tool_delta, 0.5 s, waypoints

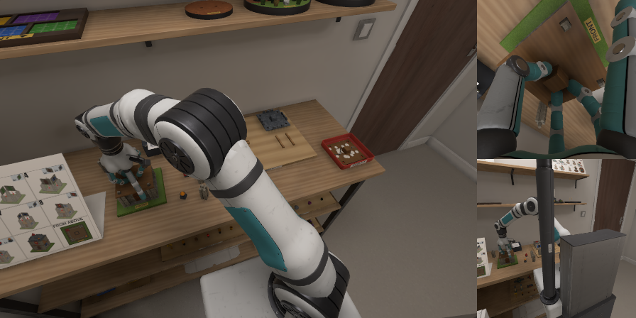R -371 612 448, -4 100 7, -94 -1 -33, 30, tips 0 -23 147, 97 -32 142, 13 19 147, -13 19 146, -92 -30 144. Base. Head -18 49. Camera 716, 0 76 65, 100 0 0

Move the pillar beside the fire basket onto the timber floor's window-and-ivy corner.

R499499478500501499511t500495500i515495488m504505500r497504500l479493485 B500500500 E501500
